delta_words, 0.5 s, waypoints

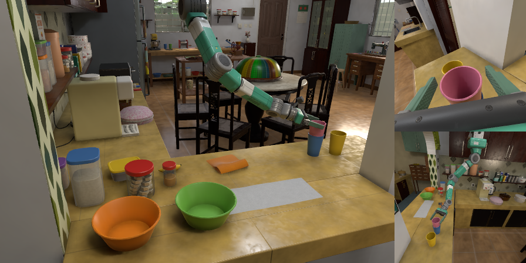R 584 470 1302, 94 30 -16, -16 0 -99, 94. Base. Camera 1467, 0 37 93, 100 0 0

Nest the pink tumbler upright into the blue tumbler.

R left 14 up 17 away 2 tipaway 0 open 16 B500500500
